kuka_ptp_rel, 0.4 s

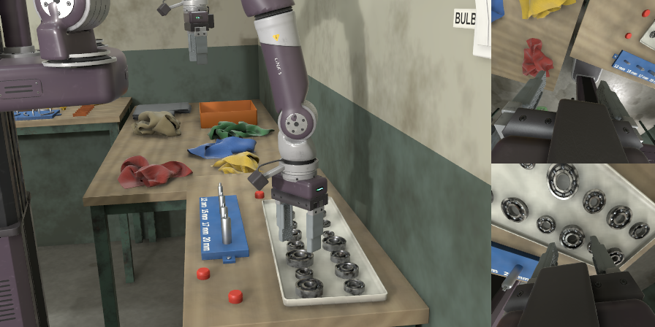R joints 26 63 25 80 0 12 -52, 414 -363 52, 0 0 -100, 44 -90 0, 60. L joints 11 12 15 122 0 31 -11, 361 249 334, 0 0 -100, 0 -100 0, 94. Torso joints 917. Base. Camera 82 -1241 473, 25 93 -28, 96 -27 -4

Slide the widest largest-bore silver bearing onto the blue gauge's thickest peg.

R: PTP_REL {A1 -0.40, A2 2.68, A3 -0.19, A4 -2.20, A5 -0.03, A6 -0.27, A7 0.43}
L: PTP_REL {A1 -0.03, A2 0.06, A3 -0.01, A4 -0.07, A5 -0.01, A6 0.03, A7 0.05}
